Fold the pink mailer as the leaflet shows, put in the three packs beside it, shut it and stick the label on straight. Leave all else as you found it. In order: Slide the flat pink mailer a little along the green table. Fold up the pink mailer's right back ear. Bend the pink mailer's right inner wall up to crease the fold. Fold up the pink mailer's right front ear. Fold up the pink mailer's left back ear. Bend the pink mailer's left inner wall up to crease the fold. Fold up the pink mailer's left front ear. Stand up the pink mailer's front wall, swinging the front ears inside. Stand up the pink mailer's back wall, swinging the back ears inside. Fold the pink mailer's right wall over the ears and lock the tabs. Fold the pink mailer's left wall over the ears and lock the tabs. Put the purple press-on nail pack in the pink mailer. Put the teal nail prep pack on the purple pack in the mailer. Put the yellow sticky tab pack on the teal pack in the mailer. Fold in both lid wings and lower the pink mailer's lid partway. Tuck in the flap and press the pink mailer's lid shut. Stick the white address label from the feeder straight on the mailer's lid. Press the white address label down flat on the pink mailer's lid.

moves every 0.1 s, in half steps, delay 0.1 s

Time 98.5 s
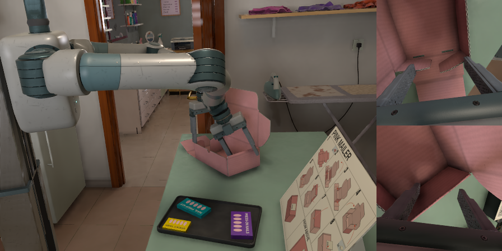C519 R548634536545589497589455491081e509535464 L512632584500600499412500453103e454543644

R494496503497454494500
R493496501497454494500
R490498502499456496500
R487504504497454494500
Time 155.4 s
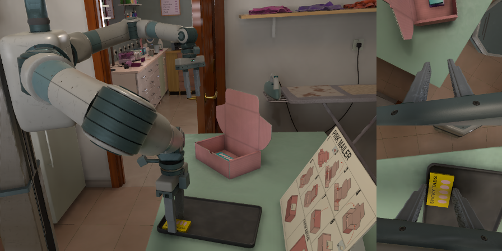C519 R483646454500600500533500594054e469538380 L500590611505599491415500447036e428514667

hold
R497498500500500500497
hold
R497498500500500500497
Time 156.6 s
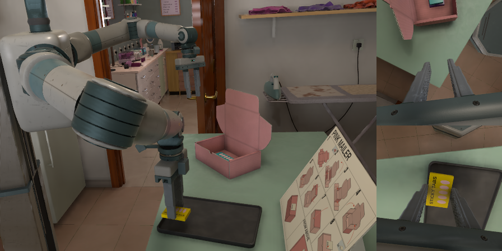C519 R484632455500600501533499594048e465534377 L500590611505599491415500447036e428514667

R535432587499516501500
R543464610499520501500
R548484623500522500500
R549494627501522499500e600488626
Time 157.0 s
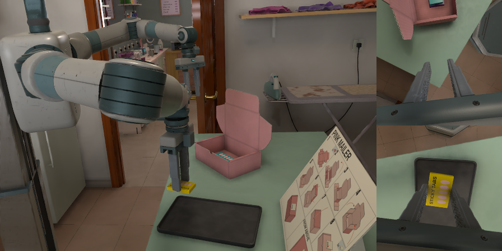C519 R489619467500600500541500591048e477527387 L500590611505599491415500447036e428515667

R548498625501524499500e589488627
R548498625501524499500
R549498624501524499500
R549498624501522499500
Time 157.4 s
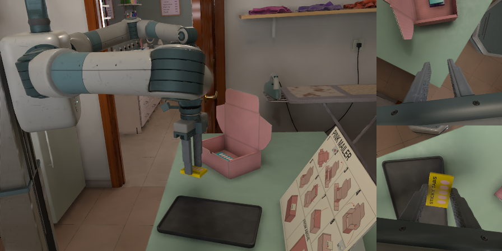C519 R499618490499600499554501584048e494525409 L500590611505599491415500447036e428514667

R551498625501522499500
R549498624501522499500
R549498624501522499500
R549498624501522499500e528504623
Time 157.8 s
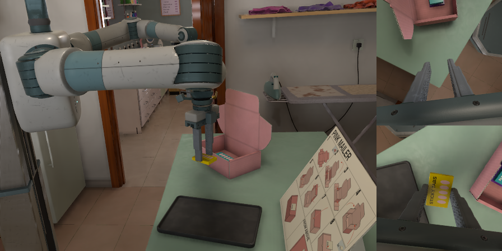C519 R508618512499600499565501576048e504526431 L500590611505599491415500447036e428514667

R549498624501524499500
R551498623501524499500
R551498623501524499500
R549502621503522497500
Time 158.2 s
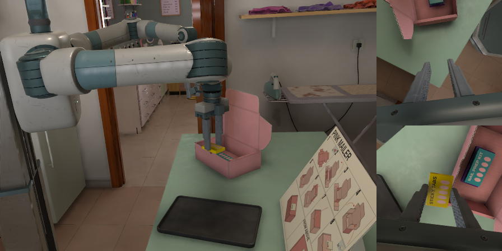C519 R517618534499600499575501566048e508527453 L500590611505599491415500447036e428515667

R548510617501522499500
R539532597500518497500e491534615
R527562566500512497500e489546588
R514582534e491556552
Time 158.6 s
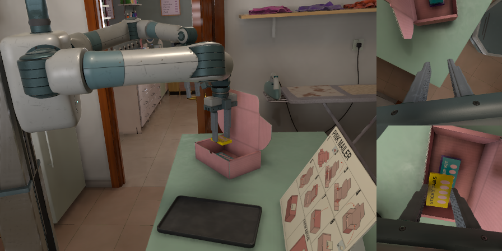C519 R526620555499600499583501555048e508531474 L500590611505599491415500447036e428515667

R507586510503502497500e493560527
R501574499e494550514
R500556494
R499534496
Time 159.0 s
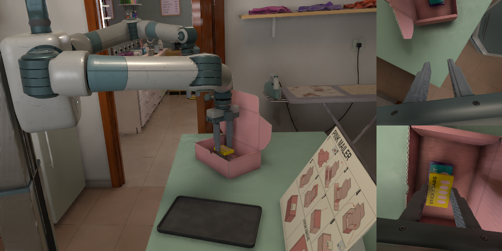C519 R528635559500600500585500553048e507540481 L500590611505599491415500447036e428515667

R497518497
hold
hold
R499498496
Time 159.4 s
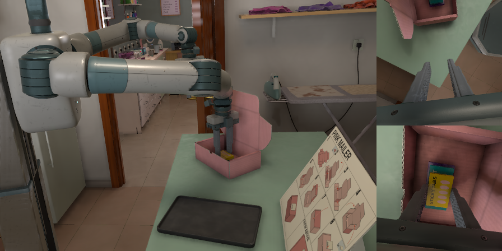C519 R528640559500600500585500553048e507543481 L500590611505599491415500447036e428515667

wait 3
R499498496
R500498494
hold
hold
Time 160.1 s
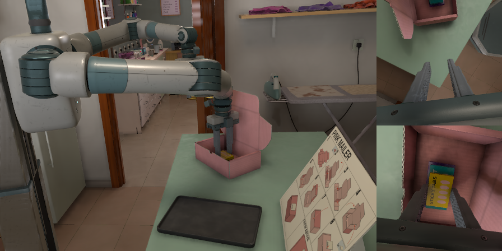C519 R528640559500600500585500553048e507543481 L500590611505599491415500447036e428515667

hold
R497496497500500500510 L524498496493500496500
R497496497500500500508 L552500492486500492504e515512493
L586502489477500486500
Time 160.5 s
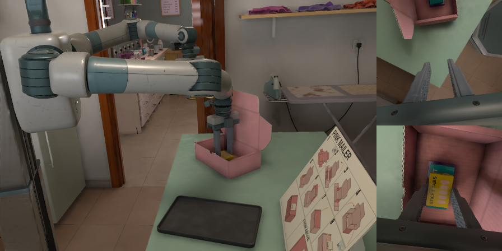C519 R528640559500600500585500553058e507543481 L501590611506599490415500447036e428515667

L607502488474500483500
L602502488476498482500
R499496499 L583502489480498483500
R497472497 L549498492
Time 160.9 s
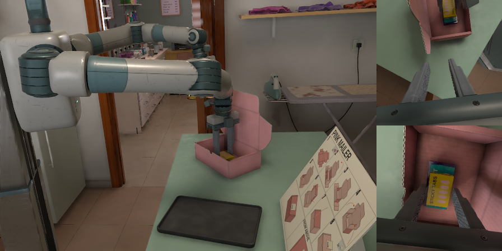C519 R528640559500600500585500553056e507543481 L518591609513596476415499448040e433520665

R497444497500500500507 L521498496494500494500
R500408494
R503388489
R512380470501500501500e507434462 Le507504496
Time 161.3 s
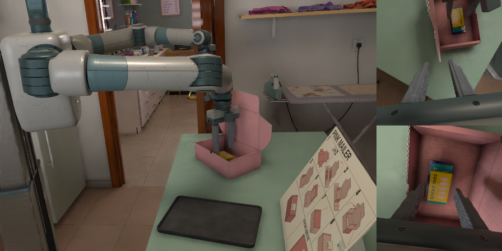C519 R528632559500600500585500553063e508538480 L524591609518594471415500447040e434523664

R522386449503500503497e507436445
R533396429506500503500e506446428
R539404418507500504497e504456419
R543408413506500506500e499460421 Le504494496
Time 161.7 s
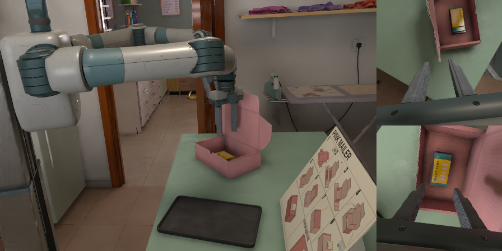C519 R532612552500600502585499553060e509526470 L524591609518594471415500447040e434523664

R550410418506500506497e497464432
R569422436506500506500e497474463
R590434460506502503497 L499496499
R605458491504500504500
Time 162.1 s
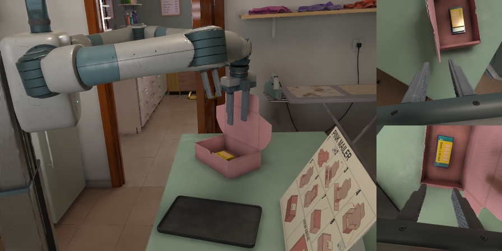C519 R541596538497600506585500553054e508519456 L524591608518594471415500447040e434522664

R609478517503500503497
R598492529
R578500529501500499497
R547498518
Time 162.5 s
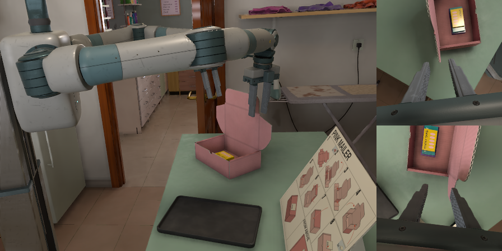C519 R560591538493599508585501553048e508521467 L524591609518594471415500447040e434522664

R518500507500500497497
hold
R497500497500502497497
hold
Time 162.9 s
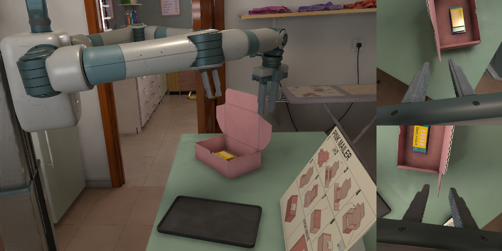C519 R566591541494599509585501553042e508522475 L524591609518594471415500447040e434522664

hold
hold
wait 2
L497496494
hold
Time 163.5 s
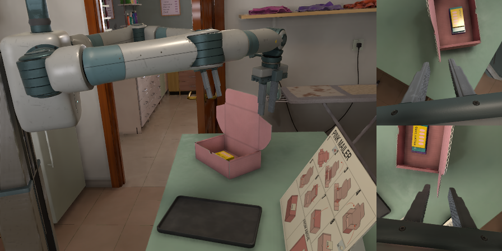C519 R566591541495599509585500552039e508522475 L524591609518594471415500447040e434522664

L497496494
hold
hold
hold
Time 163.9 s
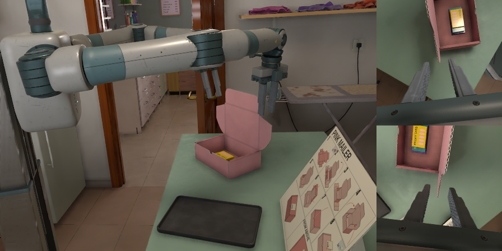C519 R566591541495599509585500552039e508522475 L524591608518594471415500447040e434522664

R497516500500498503500 L504516493499500501500
R497534503499498504487 L510534490497500503486
R497556506499500504500 L514554483
R496564504e496536533 L514564480
R493568504 L511568477e528538480
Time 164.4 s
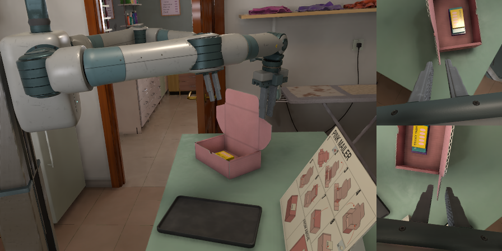C519 R566596541493599508585502553026e508526478 L526596607517594470415498447026e437525662

R492560500 L508564477500500500500
R492538500500500500500e497530517 L506538483e518518487
hold
hold
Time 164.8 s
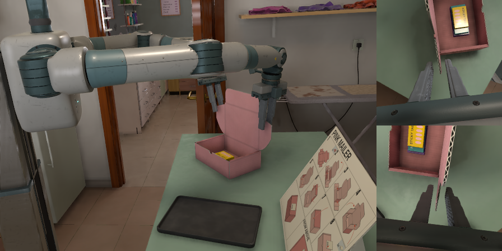C519 R566607542492599508585502553026e508530479 L528607603516594469415497447026e440530660

L499498499
hold
R497498497500500500474 L497498497500500500474
hold
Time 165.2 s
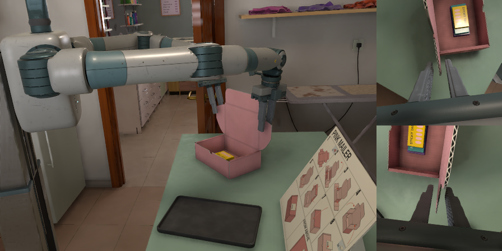C519 R566608542492599508585503553023e508531479 L528608603516594469415498447026e440531660

hold
hold
R494498497501508499500 L496498496500492500500
R489498494503522497500 L491498489501478499500
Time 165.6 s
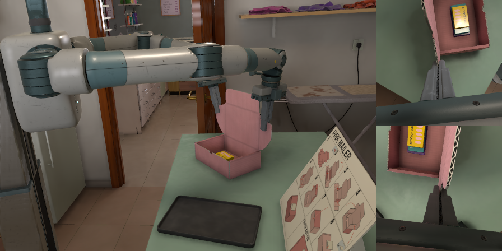C519 R566608542492599508585503553002e508531479 L528608603517594469415498447002e440531660

R484498493504536496500 L487498485501466496500
R482498493506542494500 L484498482503460494500
R482498493506544494500 L484498479503458494500
R480500495506546494500 L484500479501458496500e500486500
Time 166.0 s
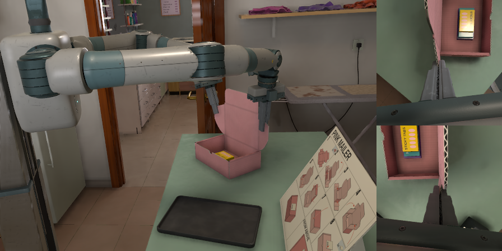C519 R564608541497599510594499534002e509530472 L526608601525594475427501431002e438529662

R482500496506546497500 L487500479500458494500e503484497
R480500497507546496500 L487500479500456494500
R480500497507544496500 L487500479500456494500
R480500497507544496500e500492472 L488500477500458494500
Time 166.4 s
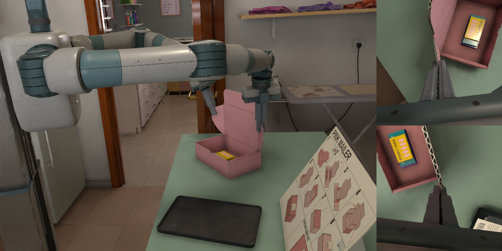C519 R561608540504599513600495507002e509528463 L523608599534593484448505415002e437526662

R480500497508544497500e500492475 L490500476499458493500
R480500497508544497500e498488476 L490502476499458493500
R479502499510544496500 L490502476500458492500
R480502500510544496500 L491502475498458490500
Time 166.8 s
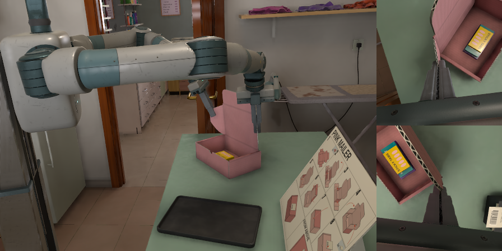C519 R558608540510598515598493480002e509526457 L521609596541591495472507404002e438526661

R480502500511544497500 L493502476498458490500
R480502500511544497500 L496502476498460490500
R480502500511544497500 L496504476497460489500
R480504500513544496500 L496506476497460489500e535520467
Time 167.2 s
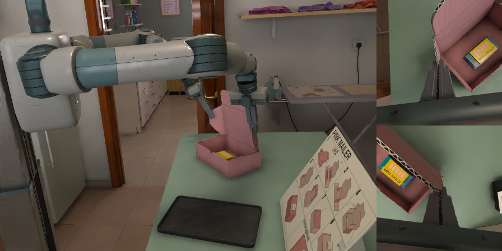C519 R556609540518597517588492454002e508524453 L520609592547588506498508400002e443528657

R480504500514542497500 L496504476496460487500e536520466
R480504500516542496500 L498504476497460486500
R480504500516542496500e498500487 L498506476496460484500
R480504500516542496500 L500506477496462484500
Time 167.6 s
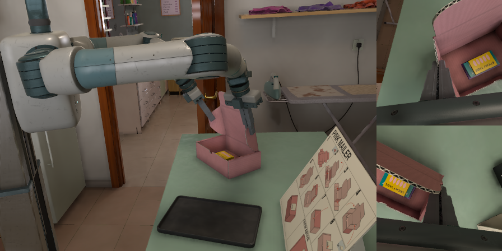C519 R553610540525595518572494431002e508524450 L520611588551584518524506403002e449531651

R480504503516542496500 L498506479496462484500
R479504502517542494500 L498508479496464482500
R479508499518536490500 L496514482501470476500
R476516493520528483500 L491522483508484469500
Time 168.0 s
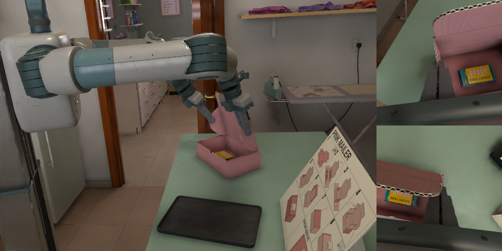C519 R550611540534592519552498415002e508523448 L520612585554579528546500411002e455537644

R473522488520520474500 L487528487514496466500e517548469
R467524485520514469500 L484532490518504462500e514550469
R469528483519510466500 L487534493518508462500
R470530485518508464500 L489534494518508462500
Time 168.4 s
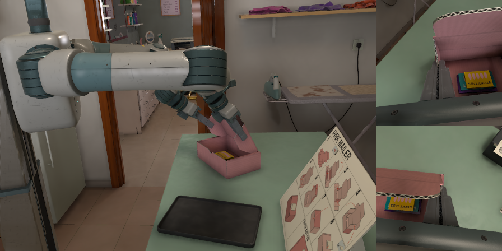C519 R545614538553581526541502409002e507530441 L518616583568564536549497413002e458545638

R472530486517508463500e491578483 L491536497518510462500
R472532489517508463500 L490534499519510463500
R473530490515508465500 L490532499518510464500
R476528490515506467500 L493530499517508469500
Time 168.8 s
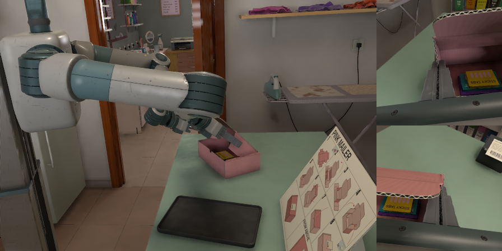C519 R541619536572562530537502407002e505544437 L516623583583542538543497410002e459556633

R480522492510504476500 L494522497513506476500
R487512496506502486500 L496512499507504487500
hold
hold
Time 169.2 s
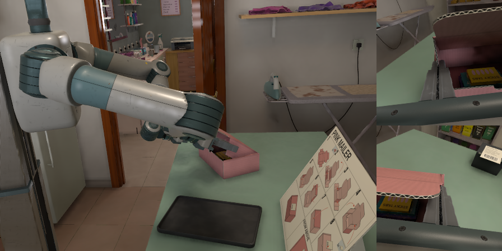C519 R538623534581550532535503406002e503557437 L516626582589527537539497408002e458564630

hold
R497500500500500500520
R497500500
hold
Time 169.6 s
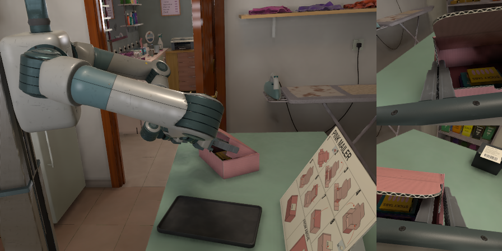C519 R538623534581550532535503406022e502557437 L516626582589527537539497408002e458564630

hold
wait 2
R496496499
R477484492e501492496
R456470482e501486490
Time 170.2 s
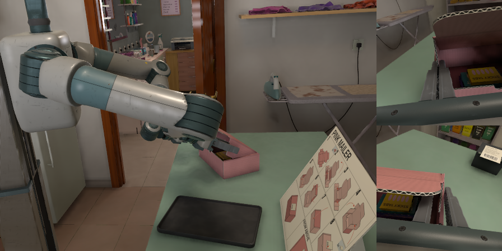C519 R537623534581550532535503406022e502557437 L516626582589528537539497408002e458564630

R438456469496498501500e501476482
R433452460490494502500e501464473
R457458452480488503500e500446466
R485470449470482505500e498430459
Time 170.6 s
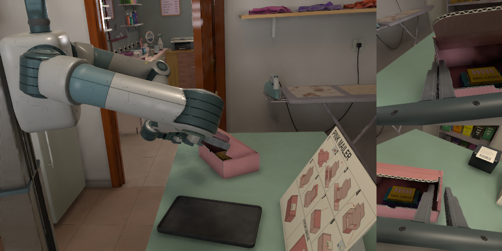C519 R527616529580551532537500407022e502554434 L516626582589528537539498408002e458564630

R508474452463478506500
R515474459460476506500
R518466476462474505500
R518458493463474503500
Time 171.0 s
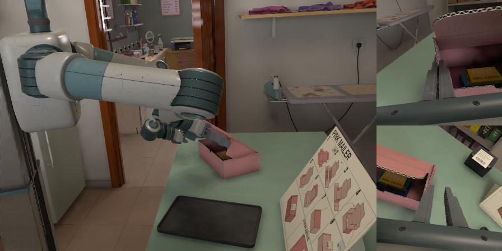C519 R528611520574561530549482415022e502540426 L516626582589528537539498408002e458564630

R520450505463472503500
R520448511463472503500e503396520
R521448515465472505500
R519450518466472503500
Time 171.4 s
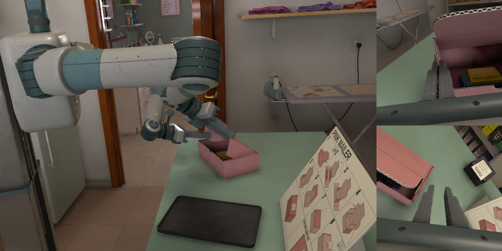C519 R532603521567568528563466431022e502524426 L516626582589528537539498408002e458564630

R510456524466470503500
R499464533469468503540
R489476543469466503540
R482486550470464502540e502442566
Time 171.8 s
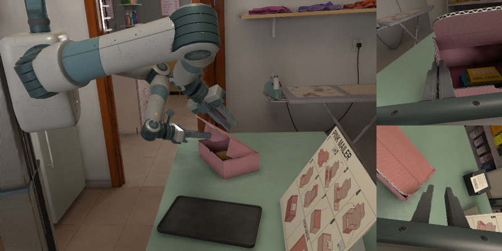C519 R534596525561575525575455452040e502508432 L516626582589528537539498408002e458564630

R478490554470464502514
R476490555473464502500
R476490555473464502500
R476490555473464502500
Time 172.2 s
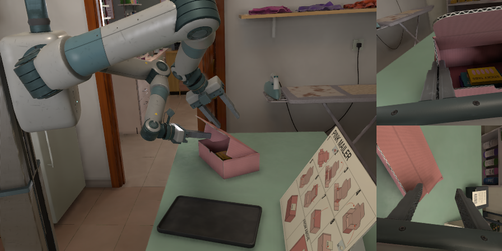C519 R531595535554580524584450478070e502498444 L516626582589528537539498408002e458564630

R476490555473464502500
R476492555472464503500e488458581
R475490554472464503500e485460581
R475490554473464502500e485466578
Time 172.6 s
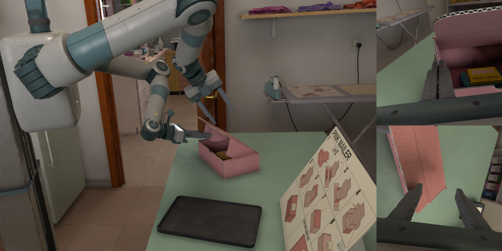C519 R527593545548585521587450506070e501491457 L516626582589528537539498408002e458564630

R476490550476466502500e486474571
R481492543479470502500
R488494527486480500500
R493496513
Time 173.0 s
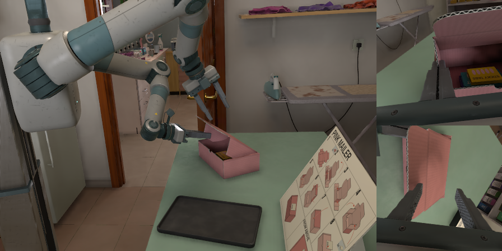C519 R524592553543589517584454530070e498485470 L516626582589528537539498408002e458564630

hold
hold
hold
hold
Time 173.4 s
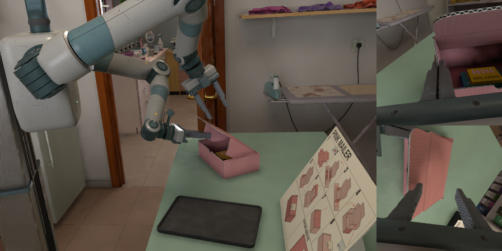C519 R524592554542589517583454533070e498484472 L516626582589528537539498408002e458564630

hold
R499500501
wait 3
R490510493
R484522487
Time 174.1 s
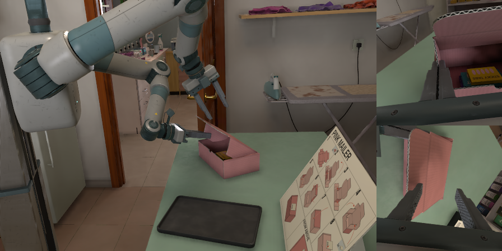C519 R524592555542589517583454533070e498484472 L516626582589528537539498408002e458564630

R480534486
R480538489
R482542490
R486546494e520546500
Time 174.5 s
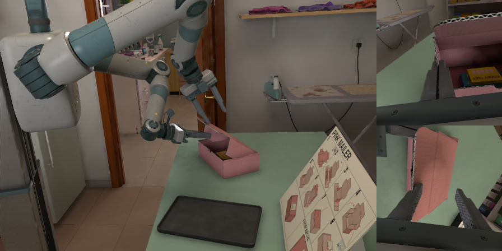C519 R521597553543589517583454533070e499487472 L516626582589528537539498408002e458564630

R493548496e524562496
R499550499e524564498
R507546501e518554504
R510540501500500500500
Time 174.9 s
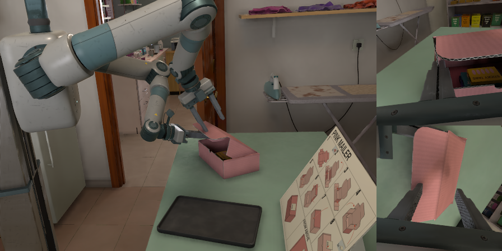C519 R520605552542589517583455533070e503496472 L516627583589527537539498408002e458564630

R507528501
hold
hold
hold
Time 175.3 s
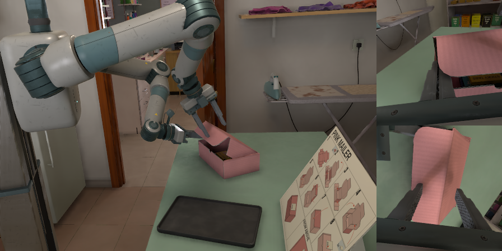C519 R521610553542589517583455533070e504500473 L516627583589527537539498408002e458564630

hold
R494490497
R491478497
R489466497
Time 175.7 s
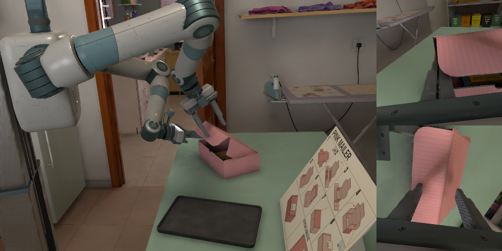C519 R521609553542589517583455533070e504500473 L516627583589527537539498408002e458564629

R489464497 L499496499500500500521
R491472497
hold
L497500500
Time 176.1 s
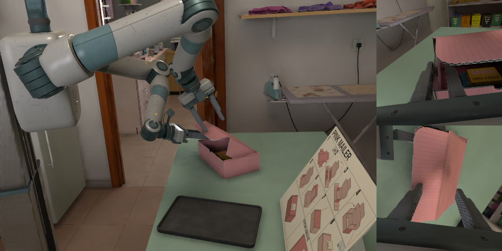C519 R519604552542589517583455533070e503496472 L516626582589527537539498408023e458564630

hold
hold
L494496497e493508507
L476490487e483528511
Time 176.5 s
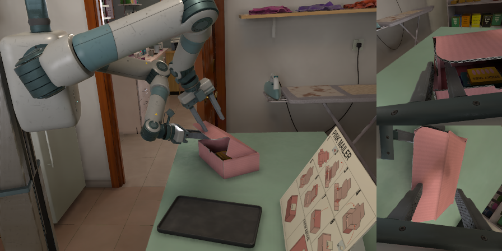C519 R519604552542589517583455533070e503496471 L516626583589527537539498408023e458564630

L453484482499500501500e469548517
R497500500 L435478489501502507500e456550533
L431476508504506516500e448532553
L441480534507508527500e450494571
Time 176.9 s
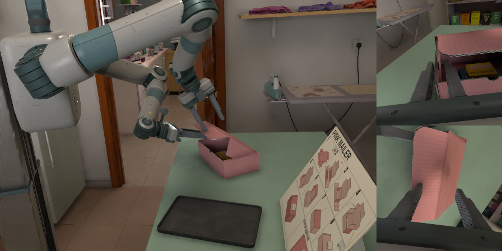C519 R519604552542589517583455533070e503496471 L508624581588530537539499408023e454570633

R497500500 L457486553509512534500e457456581
L478490554510516535500e465430578
L490494544510520535540e472420568
R499500499 L502496527512524534540
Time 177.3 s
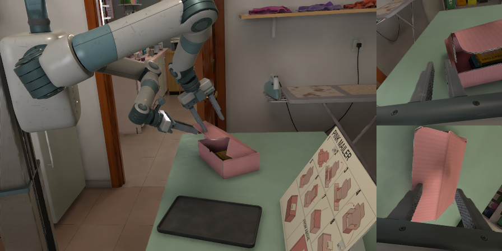C519 R519604552542589517583455533070e503496472 L501622589583545532530511405023e446566646

R497502497 L507498513512526534540
L513498504510528532538
L516498498510530532500
L517498500512530531500e497420520
